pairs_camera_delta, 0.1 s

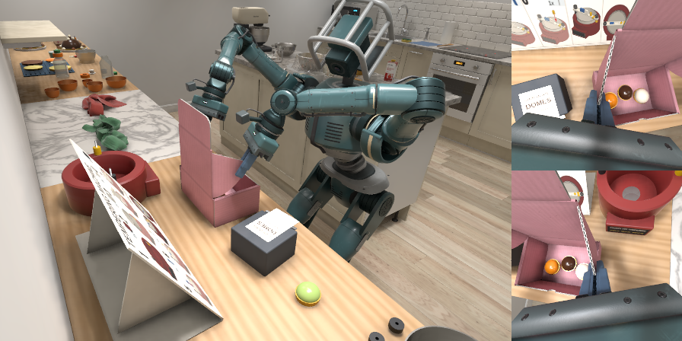R -176 -101 1040, -35 94 6, -80 -33 51, 3. L -40 3 872, -53 79 30, -26 -49 83, 3. Base. Camera 1476, 4 -87 -49

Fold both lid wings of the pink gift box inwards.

R: position x=+11 y=+6 z=-5 rotation rx=-1.9 ry=+6.6 rz=+5.5 grip=+1 | L: position x=-2 y=-3 z=+13 rotation rx=-0.4 ry=-8.3 rz=-2.6 grip=+1 | base forward=+0 left=+0 turn_left=+0.0
